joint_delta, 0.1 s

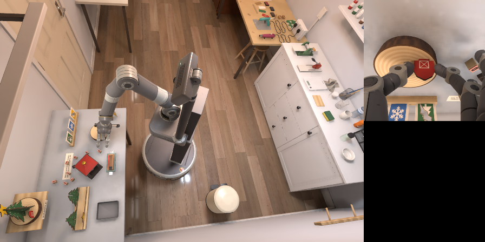R joints -26 33 3 126 -4 5 -85, 494 247 65, 24 16 -96, -42 91 4, 33, tips 0 -30 175, 30 94 176, 0 27 178, -30 94 176. Torso joints 792. Base. Camera -83 646 1477, 3 -45 -89, -95 -30 12

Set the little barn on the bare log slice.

R502506502502502488503485t500507498i500500500m500489497r500500500
